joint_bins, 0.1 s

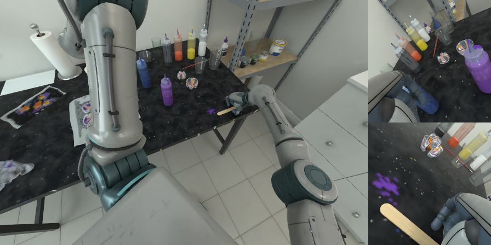R joints 78 -17 92 25 -66 -57 -20, 626 210 5, 3 -2 -100, 36 93 0, 12, tips 17 25 104, 17 71 106, 7 34 80, -8 29 71, -18 30 63. L joints 152 11 -78 111 -125 71 58, 300 592 186, 1 -5 -100, -96 -28 1, 22, tips 16 -19 106, 17 -76 105, 7 -36 87, -9 -32 78, -18 -32 71. Torso joints 710. Camera 101 50 594, 40 39 -83, 70 -72 0

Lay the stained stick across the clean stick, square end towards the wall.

132 138 126 143 128 127 136 38 128 128 128 128 128 128 128 128 129 128 128 129 128 128 128 129 144 131 114 118 134 119 39 128 128 128 128 129 128 128 128 128 128 128 128 128 128 128 128
